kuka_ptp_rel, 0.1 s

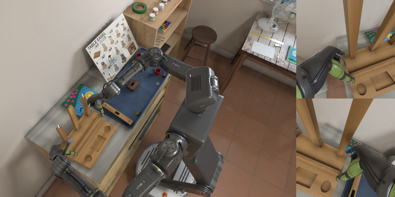R joints 97 2 -101 80 69 -59 90, 526 149 137, -12 29 -95, 99 6 -10, 63, tips 16 -5 124, 15 101 125, 7 45 63, -10 43 56, -22 41 51. L joints 69 77 -68 88 102 -54 19, 511 403 136, -7 -46 -88, -99 -7 11, 63, tips 15 6 125, 15 -100 125, 6 -45 62, -10 -43 56, -22 -42 51. Torso joints 420. Base. Camera 53 597 1276, 19 -51 -84, -87 -48 10

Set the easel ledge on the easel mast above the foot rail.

R: PTP_REL {A1 0.59, A2 1.58, A3 0.51, A4 1.33, A5 0.52, A6 -0.44, A7 -0.60}
R: GRIP(71.4)
R: SET_middle({middle_x 0.0, middle_y 0.3, middle_z 1.9})
R: SET_ring({ring_x 0.0, ring_y -0.7, ring_z 2.2})
R: SET_little({little_x 0.5, little_y -0.6, little_z 2.1})
L: PTP_REL {A1 0.47, A2 0.13, A3 0.67, A4 -1.50, A5 0.88, A6 -1.48, A7 -1.52}
L: GRIP(70.1)
L: SET_middle({middle_x 0.0, middle_y 0.7, middle_z 2.4})
L: SET_ring({ring_x 0.0, ring_y 0.7, ring_z 2.2})
L: SET_little({little_x 0.5, little_y 0.6, little_z 2.1})
